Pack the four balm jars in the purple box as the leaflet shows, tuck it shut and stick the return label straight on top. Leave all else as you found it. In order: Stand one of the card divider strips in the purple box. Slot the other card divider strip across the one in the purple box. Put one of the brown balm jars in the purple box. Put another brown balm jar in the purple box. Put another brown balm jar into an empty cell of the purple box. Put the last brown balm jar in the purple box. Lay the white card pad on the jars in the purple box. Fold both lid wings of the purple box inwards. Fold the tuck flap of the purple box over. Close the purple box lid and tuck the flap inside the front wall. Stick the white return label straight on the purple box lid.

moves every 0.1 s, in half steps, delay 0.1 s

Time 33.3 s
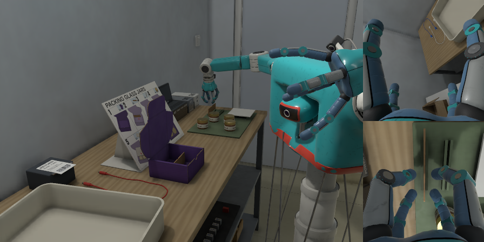C519 R539629697513595528537522410031t500478623i523500623m500522623r477500623e594567645 L542537378408536513526532591126t500573623i573500623m500427623r427500623e621581351

R501538497499500498500t500502499i497500499m500496498r503500499
R502536499t500507497i490500496m500489496r510500496
R499530498t500498501i503500501m500504502r497500501
R500524500t500502500i496500499m500497499r504500499
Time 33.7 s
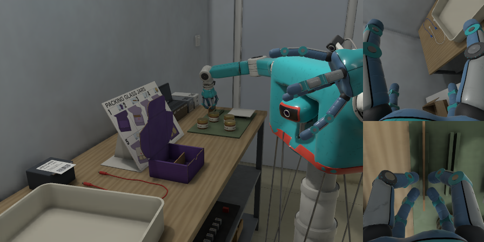C519 R539637696513595528537521410018t500483621i516500620m500514620r484500620e593572644 L542537378408536513526532591126t500573623i573500623m500427623r427500623e621581351

Rt500496502i505500503m500506503r495500503
R500502500
hold
hold
